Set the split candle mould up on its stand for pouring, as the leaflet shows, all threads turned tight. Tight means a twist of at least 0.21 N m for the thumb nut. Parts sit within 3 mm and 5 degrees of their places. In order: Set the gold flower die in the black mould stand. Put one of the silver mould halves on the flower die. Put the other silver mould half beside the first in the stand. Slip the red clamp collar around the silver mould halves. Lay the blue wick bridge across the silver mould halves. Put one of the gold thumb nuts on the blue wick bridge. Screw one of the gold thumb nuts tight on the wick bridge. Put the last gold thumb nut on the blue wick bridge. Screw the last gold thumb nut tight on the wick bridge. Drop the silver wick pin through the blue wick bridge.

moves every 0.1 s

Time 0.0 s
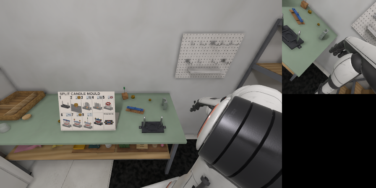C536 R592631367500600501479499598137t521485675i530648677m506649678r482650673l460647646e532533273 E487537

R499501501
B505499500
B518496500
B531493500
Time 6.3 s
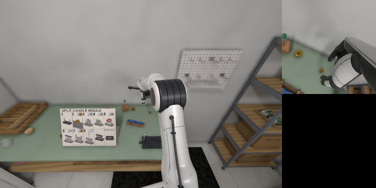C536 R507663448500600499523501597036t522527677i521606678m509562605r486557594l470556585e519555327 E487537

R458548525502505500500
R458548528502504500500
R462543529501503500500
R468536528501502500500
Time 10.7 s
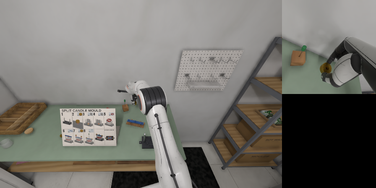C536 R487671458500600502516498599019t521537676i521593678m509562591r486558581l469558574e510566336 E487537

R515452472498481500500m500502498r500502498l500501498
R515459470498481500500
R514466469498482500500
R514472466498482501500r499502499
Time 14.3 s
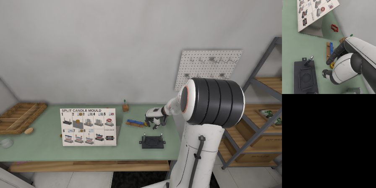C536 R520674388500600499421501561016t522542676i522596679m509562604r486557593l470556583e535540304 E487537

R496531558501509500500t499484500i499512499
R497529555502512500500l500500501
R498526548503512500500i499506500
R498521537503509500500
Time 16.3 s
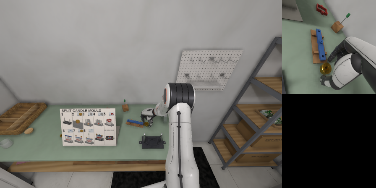C536 R513705420500600501435499576036t521527676i521606678m509562606r486557593l470556585e533563336 E487537

R500502501
hold
hold
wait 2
R500502503
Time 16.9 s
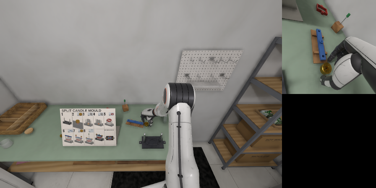C536 R513705420500600501435499576036t521527676i521606678m509562606r486557593l470556585e533563336 E487537

R500503504
hold
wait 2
Rt500505500i500494500
hold
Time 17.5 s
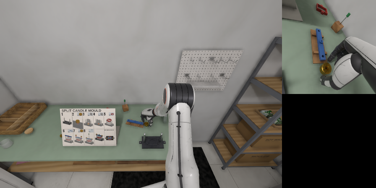C536 R513705421500600501435499576035t522528676i521605678m509562606r486557593l470556585e533563336 E487537

Ri500494500
Rt500503500i500494500
Rt500503501i500494500
Rt500503500i500494499
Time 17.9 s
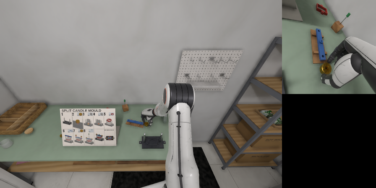C536 R513705421500600501435499576026t521533677i522598678m509562606r486557593l470556585e533563336 E487537

Rt500499500i500494500
Ri500494500
Rt500499500
hold
R501502501t500505499i500495498m500500499l500500499
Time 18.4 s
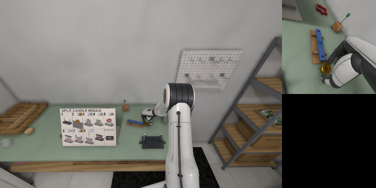C536 R513705421499600501435499576024t521532677i522592679m509562606r486557593l470556585e533563336 E487537

Rt501511498i501489497m500500496r499501497l500500497
Rt501517496i502484495m500499495r500500496l501500496
Rt501514497i502486496m500500495r500500496l501501496
R500495501t500508499i501493498m500500495r500500496l501501496
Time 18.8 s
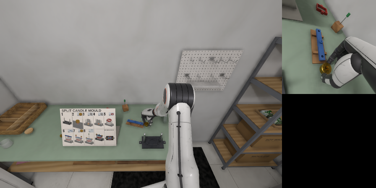C536 R513705420500600501435499576021t521534676i521590678m509562600r486557589l470556580e533563336 E487537

R500484501t500507499m500500495r500500496l501501497
R502472492500499500500t500509499i501491498m500500496r500501496l501501497
R506465474500497500500t501512498i502489497m500500496r500501496l500501497
R509463459499496500500t501514497i502487496m500500496r500501496l500501497
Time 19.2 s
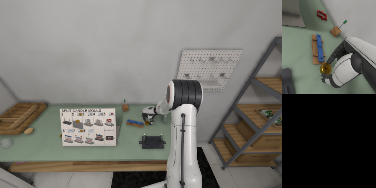C536 R515692412500600502433498574021t521534676i522591678m510562595r486558584l470558576e534555328 E487537

R511463452499495500500t501515497i502485496m500500496r499501496l500501497
R511466450498494500500t501517496i502483495m500501496r499501497l500501497
R512468449497493500500t502518496r499501497
R512470451497493500500i503483495m500502498r500502498
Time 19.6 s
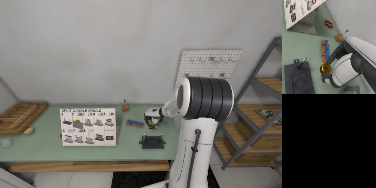C536 R519676390500600503427498568021t521535676i521590678m510563590r486559580l469559573e534541306 E487537

R510475458497493500500
R507482468497494499500
R505489479497496499500
R504494488497497500500
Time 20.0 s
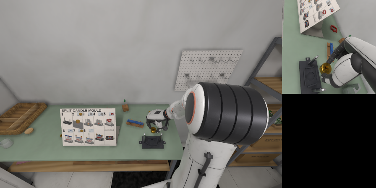C536 R522668377500600502422499563022t521535676i522590678m510564589r486560580l469559573e533536290 E487537

hold
hold
hold
hold
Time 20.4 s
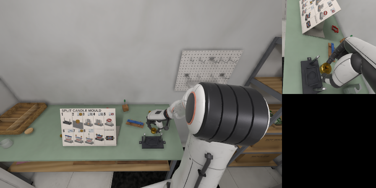C536 R522668376500600500422500562022t521535676i522590678m510564589r486560580l469559573e533535289 E487537

R502511497499503500500
R503525493499504500500
R503540493500503500500
R501549495500501500500
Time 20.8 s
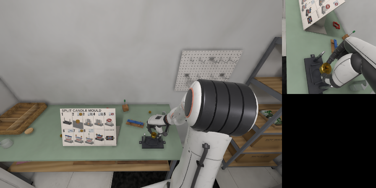C536 R523681373500600499424500565022t521535676i522590678m510564589r486560580l469559573e535537295 E487537

R499549502500498500500
R498541509500496500500
R499529510
R500519507
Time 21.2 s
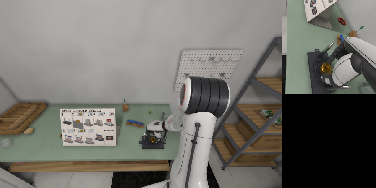C536 R522697375500600498422501563022t521535676i522590678m510564589r486560580l469559573e539544312 E487537

R500509504
hold
hold
hold
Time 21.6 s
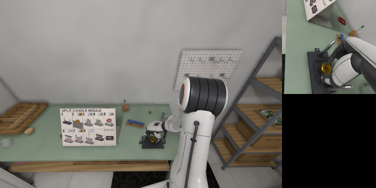C536 R522698376500600499422500563022t521535676i522590678m510564589r486560580l469559573e539546314 E487537

R500506501501500500500
R500511500
R501510500
R501506502
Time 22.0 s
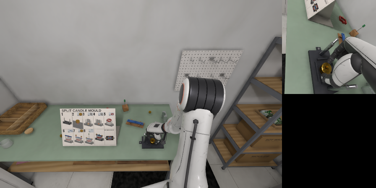C536 R522701376500600500422500563022t521535676i522590678m510564589r486560580l469559573e540547316 E487537

R500505503
R500506503
R500506502
R500505501
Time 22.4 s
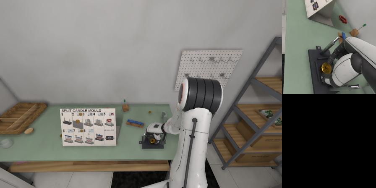C536 R522703376500600500422500563022t521534676i522590678m510564589r486560580l469559573e540548318 E487537

hold
R500504500500499500500
hold
hold
Rt502514497i502488497
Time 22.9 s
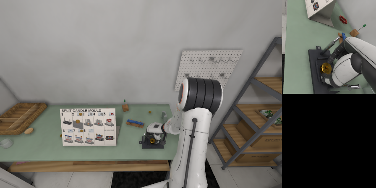C536 R522703376500600500422499562022t521534676i522590678m510564589r486560580l469559573e540549318 E487537

Rt501505499i501496499
Rt500499500i500501500
R500502500t500499500i500501500
R501491500t500498500i500502500
R503478500t500498500i500502500
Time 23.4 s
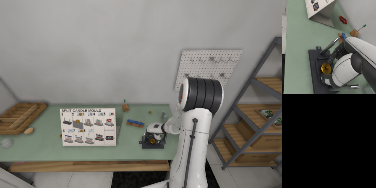C536 R522702376500600500422499562025t521532677i522592678m510564589r486560580l469559573e540548317 E487537

R514464495t500495500i500508500m500499502r500499502l500499502
R527459492499502500500i499510500m499499508r500496504l500498505
R539465506497511502500t500498500m499497511r500498508l500498504
R544475526494521504500i499504500m499498510r500499506l501498508
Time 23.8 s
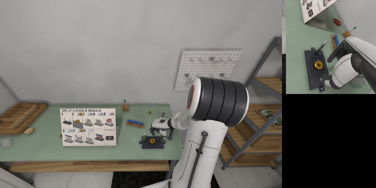C536 R533685375498600501426498567033t521528677i521602678m509562597r486557584l469557577e540540303 E487537

R543485545492528507500t500501500m500500508r500500505
R538492556493530508500m500500503r500500503l501499506
R534495560495528507500m500501503r500500503
R530494561496524506500r500500503
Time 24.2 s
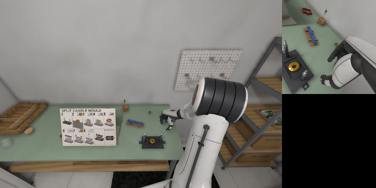C536 R549679396485599493460500592032t521529677i521603678m509561603r486557590l470556584e546545310 E487537

R529493561498520506500r500500503
R528494560499517507500m500500501r500500503
R524496553500514506500m500500501
R519500544501511504500
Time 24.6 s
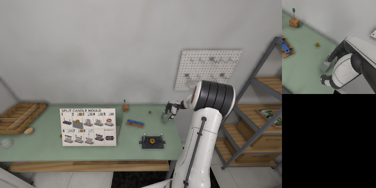C536 R560676419472596494484502599032t521529677i521604678m509561605r486557594l470556584e552554321 E487537

R513504532502507502500
R509508520502504501500
R504506510501503500500
R501503504
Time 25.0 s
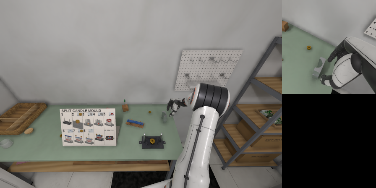C536 R564678428469595496492501600032t521529677i521604678m509561605r486557594l470556584e555559326 E487537

hold
R499502502501500500500
hold
hold
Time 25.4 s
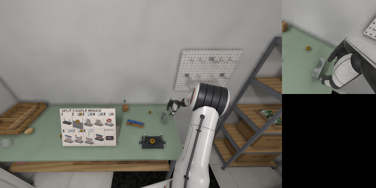C536 R564678429469595498492500600032t521529677i521604678m509561605r486557594l470556584e555559326 E487537

R496506505t500497500i500503500
R492510508t500491500i500509500
R490512509t500486500i500514500
R491512509500501500500t500486500i500514500
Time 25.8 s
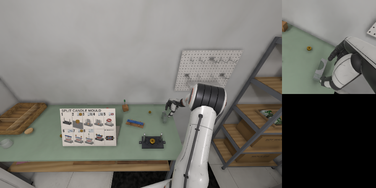C536 R561681431469595497492500600045t521521677i521612678m509562605r486557594l470556584e554561329 E487537

R492514507
R492517505
R493518503
R494517502
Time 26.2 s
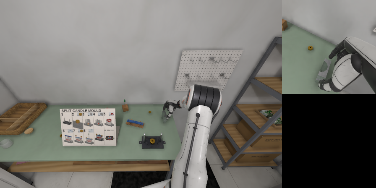C536 R558687433469595497493500600058t521512677i521621678m509562605r486557594l470556584e554564332 E487537

R497510501
R499503501
R500501501
hold
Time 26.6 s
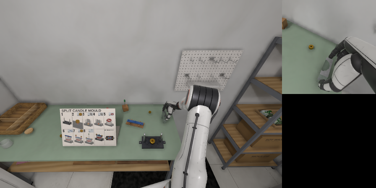C536 R557690433469595498493500600058t521512677i521621678m509562605r486557594l470556584e554565333 E487537

Rt500506500i500497500
Rt500508500i500495500
Ri500495500
Rt500505500i500495500
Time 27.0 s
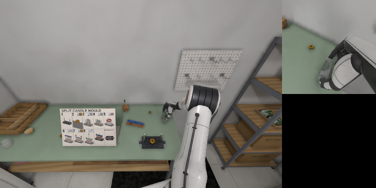C536 R557690433469595498493500600048t521519677i521616678m509562605r486557594l470556584e554565333 E487537

Rt500503500i500495500
Rt500503500i500495500
Rt500503500i500495500
Rt500499500i500495500
Rt500501500i500499500
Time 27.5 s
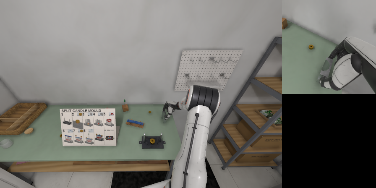C536 R557690433469595498493500600044t521521677i521610678m509562605r486557594l470556584e554565333 E487537

Rt501510499i501491499m500500498r500500498l500500499
Rt501520497i502483497m500499495r500500496l501500496
Rt502526496i503476496
R500500502m500500495r500500496l501501496
R499491501500499500500t501526495i502474495m500500495r500500496l501501496
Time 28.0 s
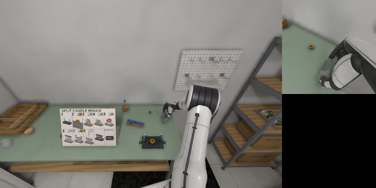C536 R557690433469595498493500600040t521524676i522609678m509561600r486557589l470556580e554565333 E487537

R496481497500496500500t502526495r499500496
R485479484500483500500m500500496r499501496l500501497
R473485469499469500500m500500496r500501496l500501497
R466489461499461500500
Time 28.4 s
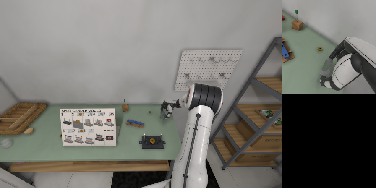C536 R550682425472595491468500595040t521524676i521609678m509561594r486557584l470557576e552561329 E487537

R463491457499459501500m500501496r500501496l500501497
R463493455498457502500
R466495454497458502500
R468498453497458501500m500502498r499502499l500501499
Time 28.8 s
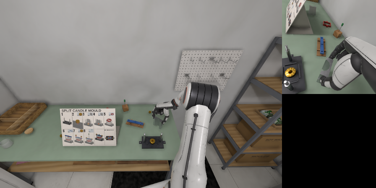C536 R535678404483596477419500558041t521524676i521609678m509562591r486558581l469559573e548559329 E487537

R470501453497461501500
R475504459496466501500
R481506468497473501500r500502499
R487508479497481502500
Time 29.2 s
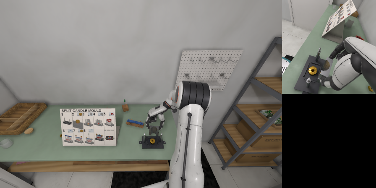C536 R525679386497596471401501511041t521524676i521609678m509564589r486560580l469559572e542558330 E487537

R493509487497489501500
R498507495
R499504500498499501500
hold
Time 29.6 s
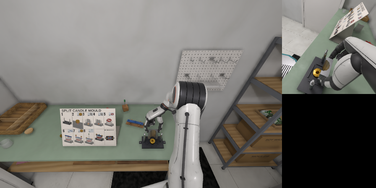C536 R523681382500595469400500500041t521524676i521609678m509564589r486561580l469559572e540559332 E487537

hold
R499505498499499500500
R498509496
R498509496499499499500
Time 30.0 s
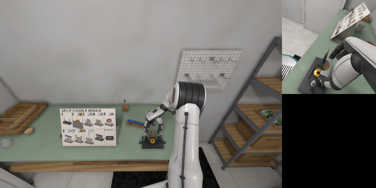C536 R522683381500595468400499499041t521524676i521609678m509564589r486561580l469559572e540560332 E487537

R499505497
R500503498
R501503500
R501505501t501526495
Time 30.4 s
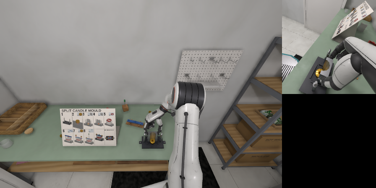C536 R522685380501595468400500499041t521524676i521609678m509564589r486561580l469559572e540560333 E487537

R500507501
R500507501
R500506501
hold
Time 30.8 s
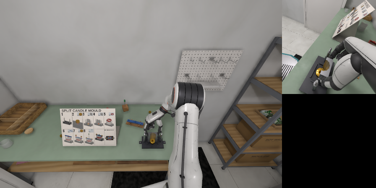C536 R522687379500595468400500499042t521524676i521608678m509564589r486561580l469559572e540561334 E487537

hold
R500505501t501520497i503481497
Rt500507499i501493499
R500504501t500499500i500501500
R500502501t499499500i499501500
R500491501t499499500i499502500
R499476504500501500500t500498500i500502500
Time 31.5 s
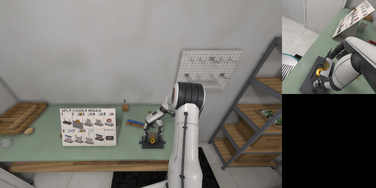C536 R522686379500595468400500499045t521521676i521611678m509564589r486561580l469559572e540560332 E487537

R493465517501506500500t500494500i500506500m500499502r500499502l500499502
R486460531501513500500t500493500i500507500m500499508r500500505l500500504
R478458538502524500500t500495500i500505500m500497511r500498505l501497507
R471459539504532499500m500498511r500495506l501499504
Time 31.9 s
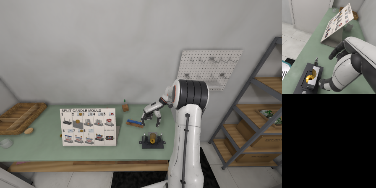C536 R516668390494595470402500519054t521515676i521617678m509562596r486560584l469558576e538554326 E487537

R467459538505537498500m500500508r500496506l501497507
R467460536505538498500m500501505r500498505
R471467532506535498500r500500503l501498504
R476476527505530498500t500501500r500500503l501500502
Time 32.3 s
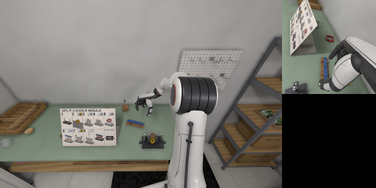C536 R502651406485597481426502567055t521514676i521618678m509562605r486556590l469555583e532544312 E487537

R479480525504528498500m500500501
R482484522504525498500r500501502l500500501
R486490517503520498500r500501502
R488494514503517498500
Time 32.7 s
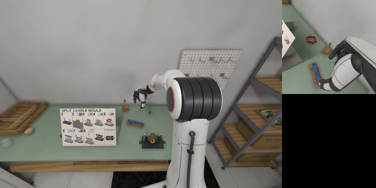C536 R494644415482598490456501590054t521515676i521618678m509562606r486557593l470555584e527540305 E487537

R489494514502516498500
R489493513502516497500
R490494513502516497500
R489494514502516498500
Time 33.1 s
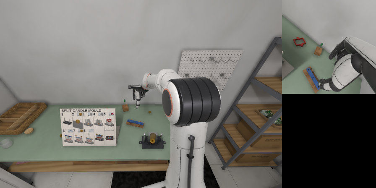C536 R490640421483598496480501598054t521515676i521618678m509562606r486557594l469555584e524539302 E487537

R489496514501515498500
R489498513500515498500
R490500512500516498500
R491499512501515497500
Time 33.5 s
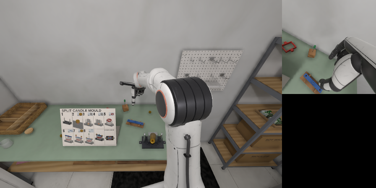C536 R485638426484599499504501600054t521515676i521618678m509562606r486557594l469555584e521540303 E487537

R490499512501515497500
R490499513500516498500
R489502513500517498500
R486511513499523497500
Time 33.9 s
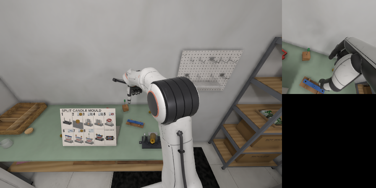C536 R481637431487599503528501596054t521515676i521618678m509562606r486557594l469555584e516542307 E487537

R482519512499528496500
R480524512499529496500
R483532504499522497500
R489541495499514497500
